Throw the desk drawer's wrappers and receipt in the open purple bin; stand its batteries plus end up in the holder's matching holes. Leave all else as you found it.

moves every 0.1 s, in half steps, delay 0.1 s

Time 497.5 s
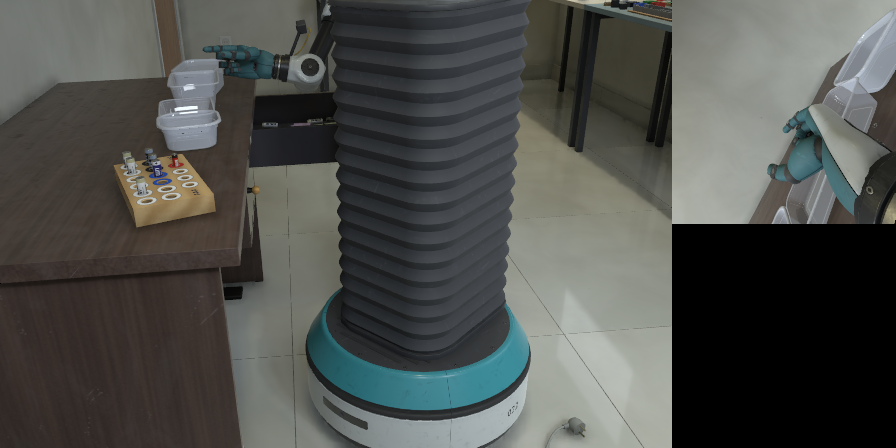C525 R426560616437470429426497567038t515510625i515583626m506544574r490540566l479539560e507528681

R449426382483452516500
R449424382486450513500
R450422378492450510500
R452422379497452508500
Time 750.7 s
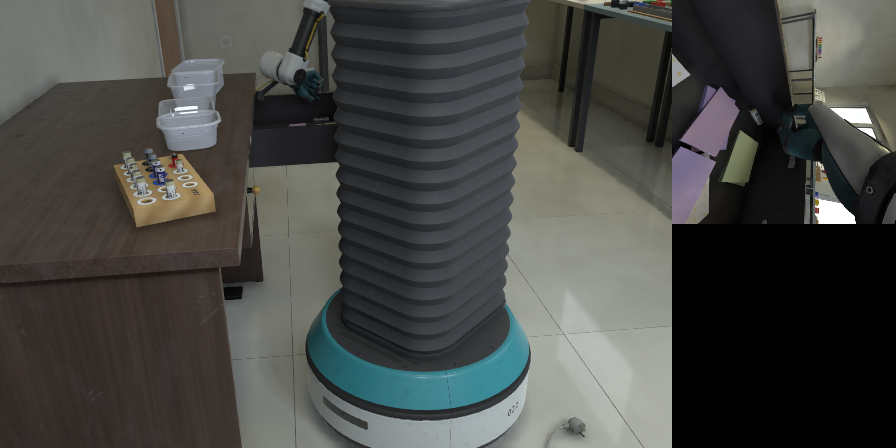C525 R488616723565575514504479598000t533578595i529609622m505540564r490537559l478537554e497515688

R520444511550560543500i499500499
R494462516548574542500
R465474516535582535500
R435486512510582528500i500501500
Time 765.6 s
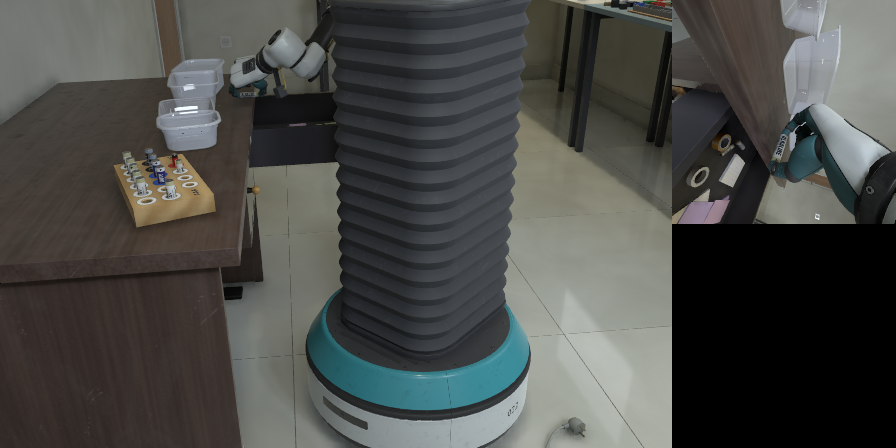C525 R441600662494564577400500492030t515515625i515575625m507545562r490543556l478541551e514529680

hold
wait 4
R499498498
R499500498
R499500498501500502500
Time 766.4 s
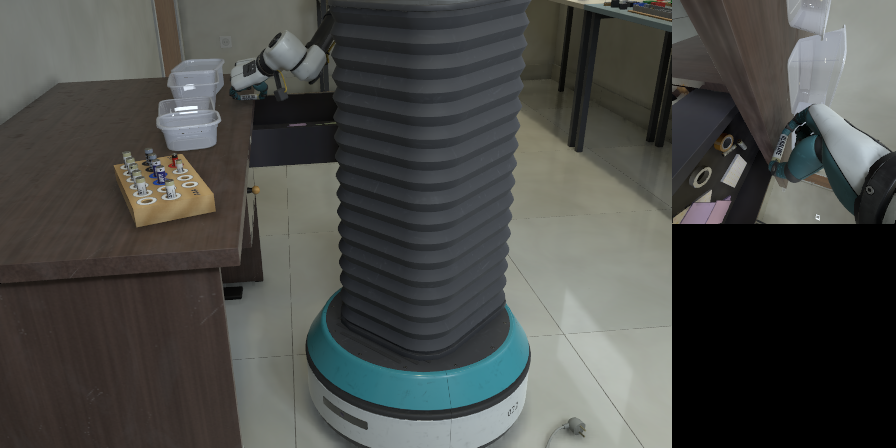C525 R440601662494564576400500492030t515515625i515575625m507545562r490543556l478541551e514530680

hold
hold
R499496498t500510499i501491499
Rt500504500i501497500
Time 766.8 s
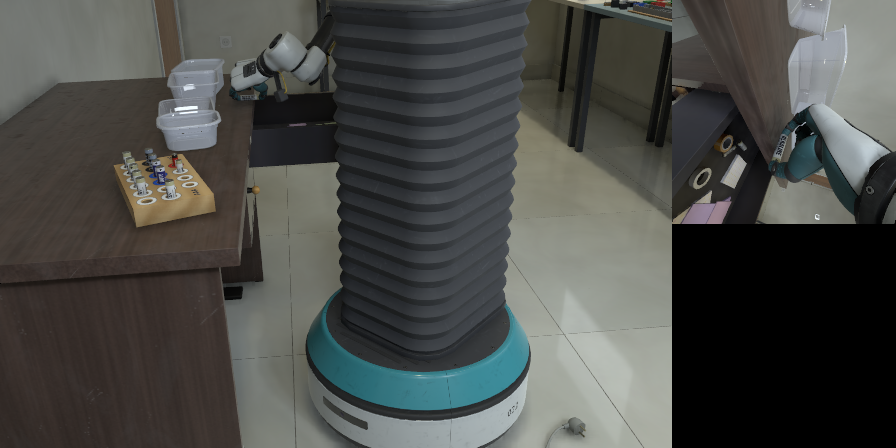C525 R440601662493564577400500492030t515515625i515575625m507545562r490543556l478541551e514530680

R499494498t500499500i500501500
R501492497t500497500i500503500
R501488497t500496500i500504500
R501484497i500503500
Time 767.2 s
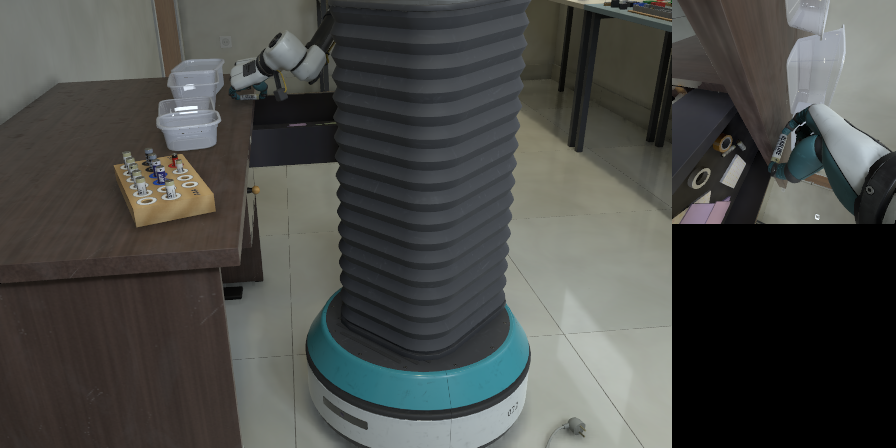C525 R440600662493564577400500492036t515512625i515579625m507545562r490543556l478541551e514529680

R499478498t500499500i500503500m500499504r500498504l500499503
R499470498m500498507
R501458497t500501500m500498507r500498507l501498506
R504450498505496496500i500501500m500500506l501499503
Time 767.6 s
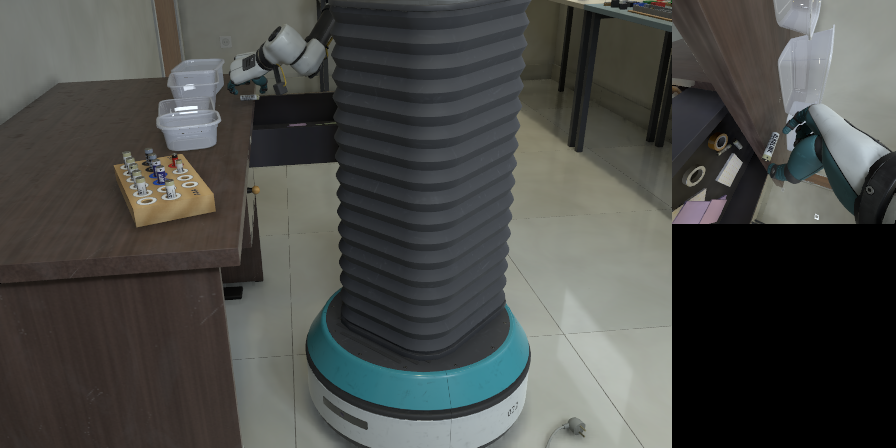C525 R440594662493564577400500492036t515511625i515581625m507543570r490540562l479539556e511525683

R512456501522480481500m500500505r500500504
R520466504541464464500r500500502l500500502
R522474505555450456500r500500502
R520478506561444451500r500500502
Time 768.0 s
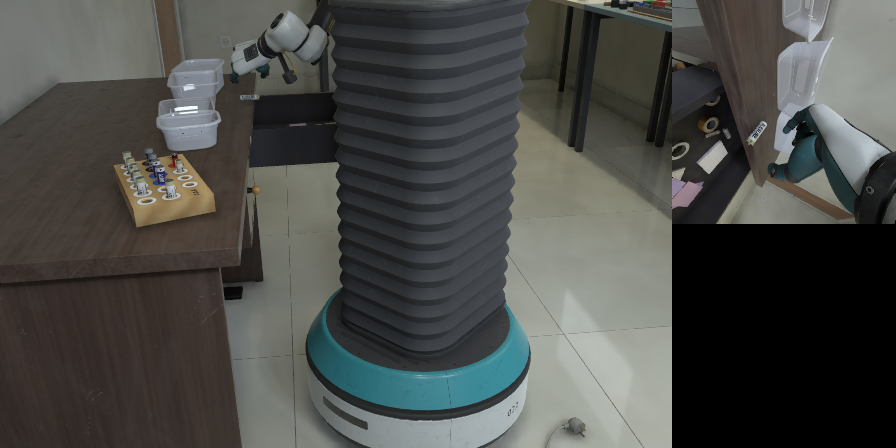C525 R443587664487547587406523474036t515512625i515581625m507543574r490540565l478539558e510520687

R514482507566442451500l500500502
R511484506568444452500
R510486507570444451500
R510486507570446451500
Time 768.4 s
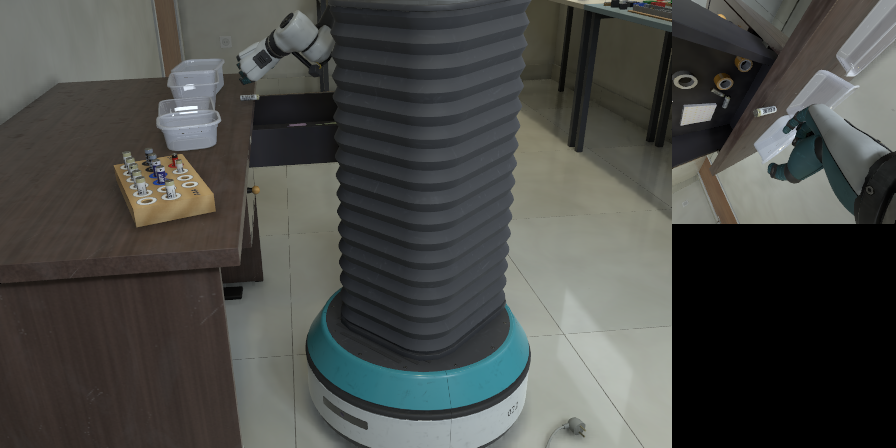C525 R445583666459511591438569464036t515512625i515581625m507543574r490540566l478539559e516521686

R510488508572446450500
R508490507573448452500
R508494507575450451500
R507496506576452450500
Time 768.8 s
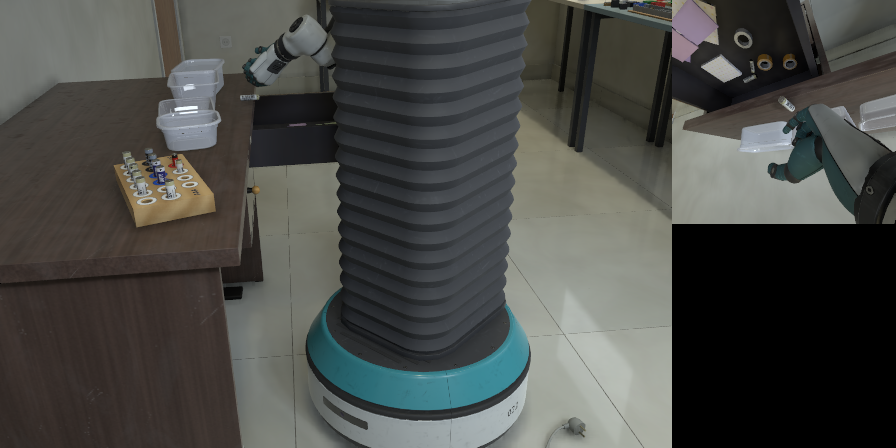C525 R445581667430489571474596490036t515512625i515581625m507543574r490540566l478539560e522520685

R510502507576454448500
R509508505577452448500
R509514505577452448500
R505516502576454448500
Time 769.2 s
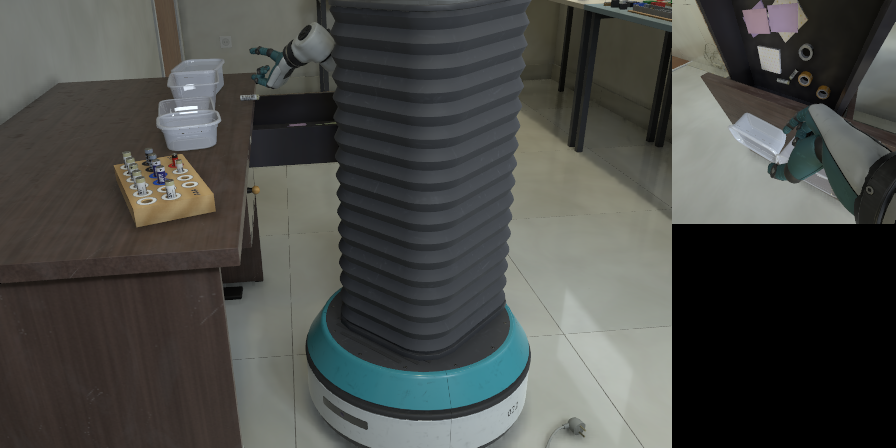C525 R446583667408489538504593537036t515512625i515581625m507543574r490540566l478539560e528521683

R506518499576456448500
R506520499577456448500
R505524498580454449500
R505526498578454449500
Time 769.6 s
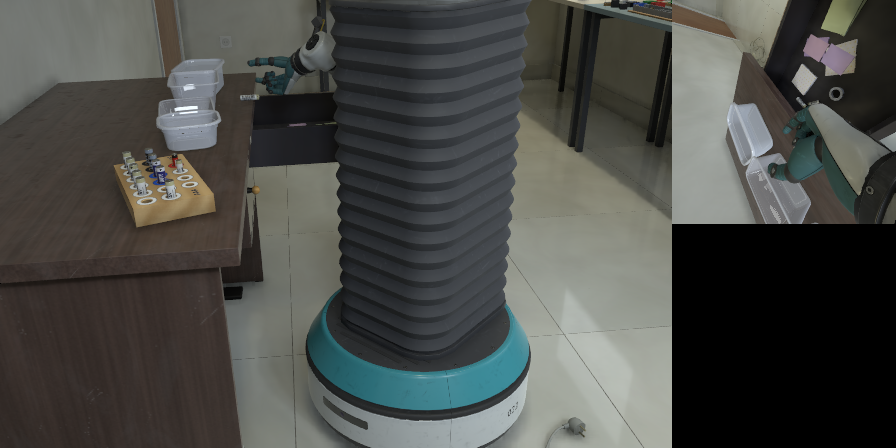C525 R447588667401507511513564576036t515512625i515581625m507543574r490540566l478539560e531521682

R504524494575458453500
R506522493573460456500
R506520493562466463500
R505518496551472468500
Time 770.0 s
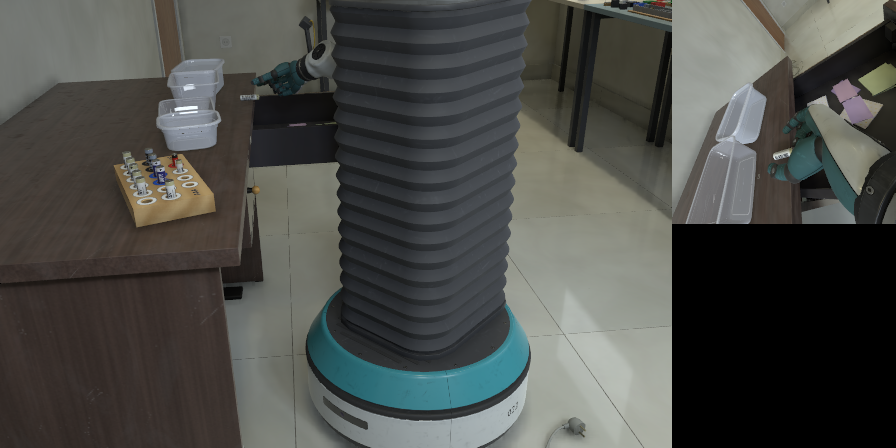C525 R448594665406535495501518598036t515512625i515581625m507543574r490540566l478539560e532522681

R502512495538480476500
R502508495526486484500
R500502496514492492500
hold
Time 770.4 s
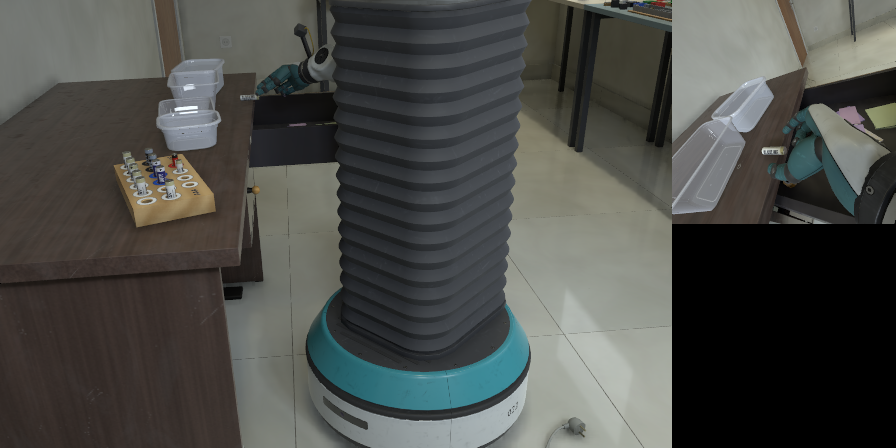C525 R449597665412547493492499600036t515512625i515581625m507543574r490540566l478539560e532523680

hold
hold
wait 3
R494506501498492514500t500512500i500488500
R488516503494486527500
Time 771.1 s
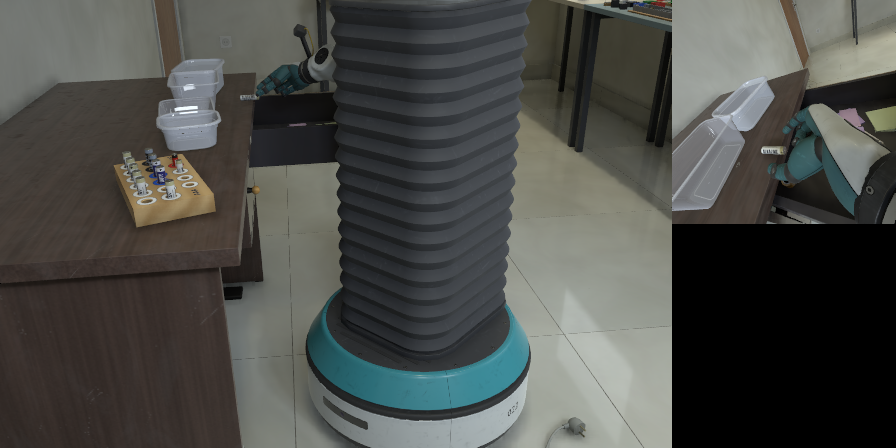C525 R448597665412547493491499600035t515512625i515581625m507543574r490540566l478539560e532523680

R488522503494486525500t500511500i500488500
R489520500497492512500t500504500i500495500
R496514500500498504500t500504500i500496500
R497510497t500502499
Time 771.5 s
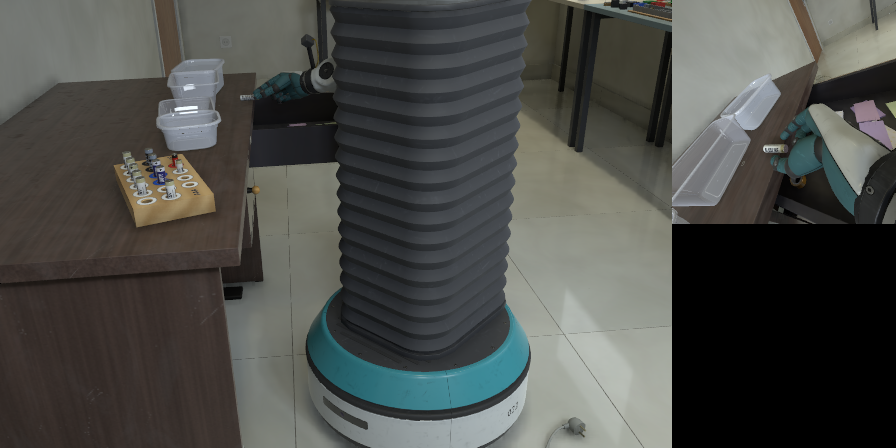C525 R446601665407534485484500599016t515525625i515567625m507543574r490540566l478539560e530527678

R501506497t500507498i501493498m500500499r500500499l501500499
Rt500503499i500497499m499500500r500499500l501500500
R499498498t500506499i500495499m500500499r500500499l500500499
Rt501508498i501493498m500500497r500500497l500500497
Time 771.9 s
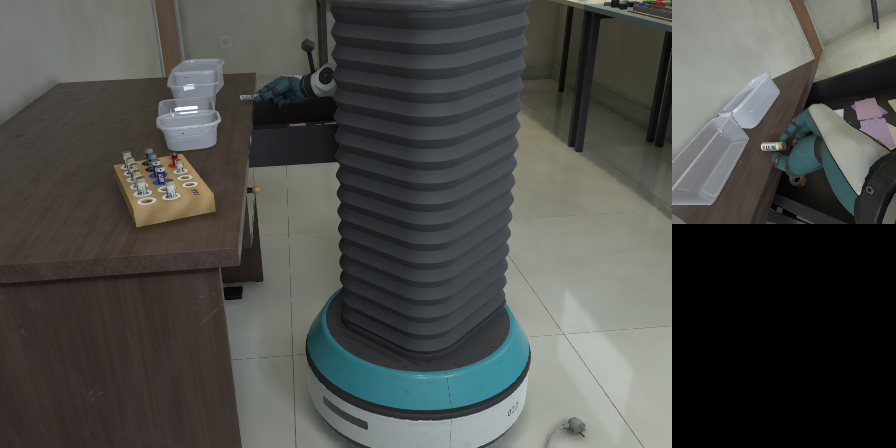C525 R446602665407534485484500599008t515530623i515562624m506543573r490540566l479539559e530528678

Rt500508498i501492498
Rt499495501i499505501m500500502r500500502l500500502
Rt500498501i500502501r500500502l500500502
Rt501504499i501497499m500501500r500501499l500501500
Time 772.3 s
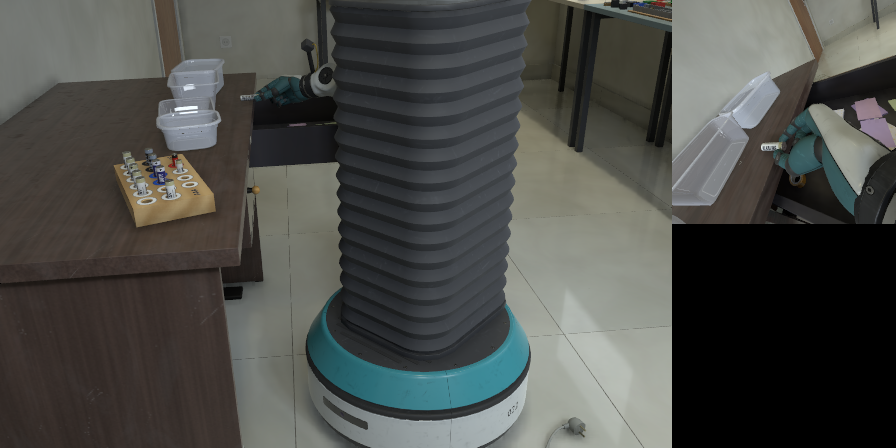C525 R446602665407534485484500599007t515531623i516562624m507543573r490540565l479539559e530527678

Rt501509498i501491498m500500497r500500497l501500497
Rt500502501i500500501m500500501r500500501l500500501
Rt499499501i499503501
Rt500503499i500498499m500500501r500500501l500500501
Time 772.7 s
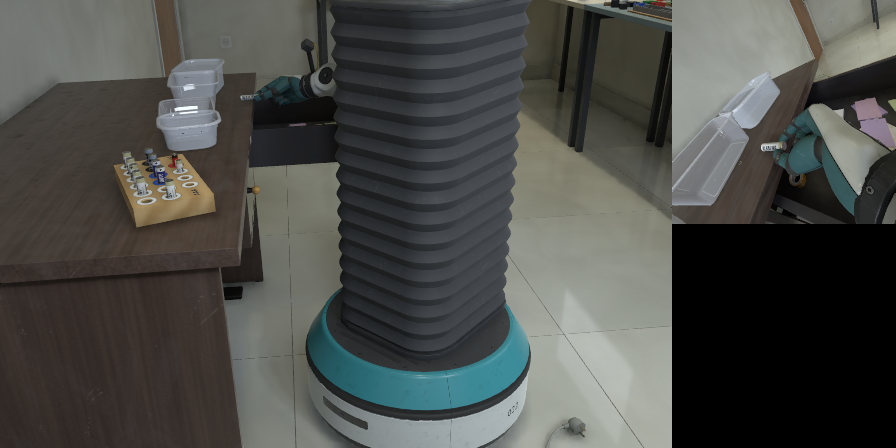C525 R446602665407534485484500599004t515533624i516561625m507543573r490540565l479539559e530527678

Rt501508497i501493497m500500497r500500497l501500497
Rt501510497i501491497
Ri501492498m500500497r500500497
Rm500500497r500500497l500500498
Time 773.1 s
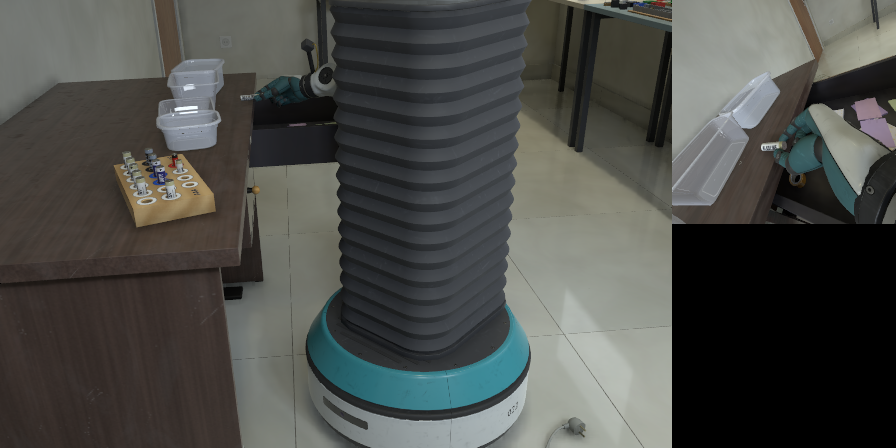C525 R446602665407534485484500599001t515535623i516560624m507543571r490540562l479539556e530527678

Rm500500497l500500498
Rm500500497r500500497l500501498
R501494497
R501478497m500500497r499501498l500501498
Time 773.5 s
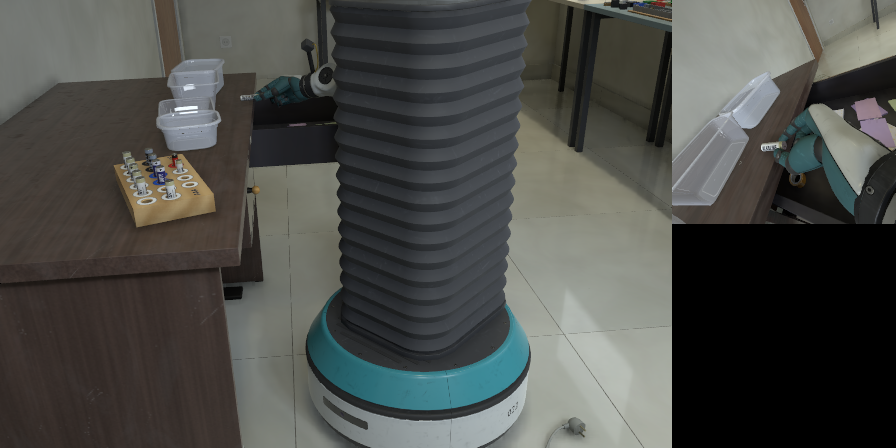C525 R446602665407534485484500599001t515535623i516560624m507543567r491540559l479540553e530527678

R498460496496504502500
R494456487475522507500
R489464476451542513500m500501498r500501498l500501499
R488474464432558520500
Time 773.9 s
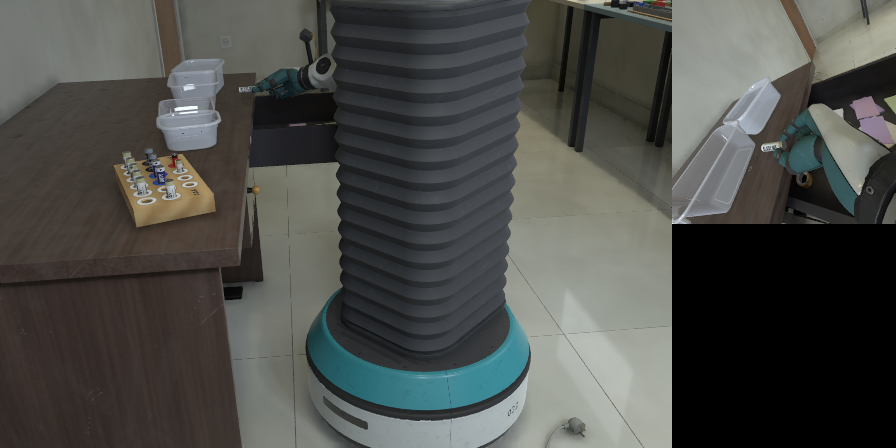C525 R444594663404527495501521598002t515535623i516560624m507544564r490541557l478541552e531526679

R487478456425564523500
R489480446421568525500r500502499
R488482440422568522500
R490484428421568520500
